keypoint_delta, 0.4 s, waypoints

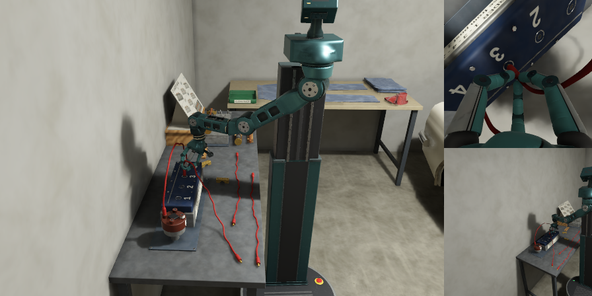R -189 894 1593, -50 81 -30, -76 -58 -29, 8, tips 0 -16 153, 9 5 150, -9 5 150. Base. Camera 1069, 0 44 90, 100 1 0

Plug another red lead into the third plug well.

R499523498498498500505504502i483490488m517490488 B500500500
